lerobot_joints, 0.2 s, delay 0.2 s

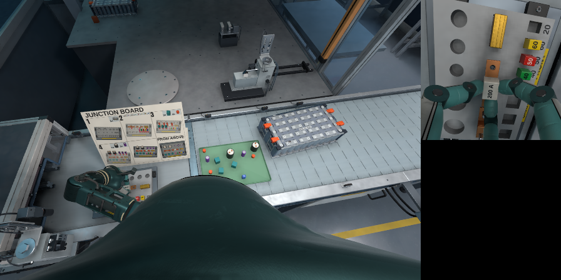R joints -64 23 76 -39 -93 -105, 325 354 70, -4 -5 -100, -96 28 2, 18, tips 0 -19 152, 16 9 152, -12 7 151. Torso joints 816. Base. Camera 97 -5 843, 50 -4 -87, -8 -100 0
{"j1.pos": -64.2, "j2.pos": 22.6, "j3.pos": 76.0, "j4.pos": -38.6, "j5.pos": -93.2, "j6.pos": -105.2, "grip.pos": 12, "thumb_x.pos": 0.0, "thumb_y.pos": -18.8, "thumb_z.pos": 151.7, "index_x.pos": 15.9, "index_y.pos": 9.2, "index_z.pos": 151.7, "middle_x.pos": -12.4, "middle_y.pos": 7.1, "middle_z.pos": 150.6, "t1.pos": 815.7, "forward.pos": 0.0, "left.pos": 0.0, "turn_left.pos": 0.0}

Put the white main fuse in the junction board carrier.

{"j1.pos": -63.3, "j2.pos": 25.2, "j3.pos": 70.9, "j4.pos": -40.1, "j5.pos": -91.4, "j6.pos": -105.2, "grip.pos": 2, "thumb_x.pos": 1.0, "thumb_y.pos": -11.9, "thumb_z.pos": 148.8, "index_x.pos": 8.1, "index_y.pos": 0.3, "index_z.pos": 147.1, "middle_x.pos": -12.0, "middle_y.pos": 5.6, "middle_z.pos": 150.2, "t1.pos": 815.7, "forward.pos": 0.0, "left.pos": 0.0, "turn_left.pos": 0.0}
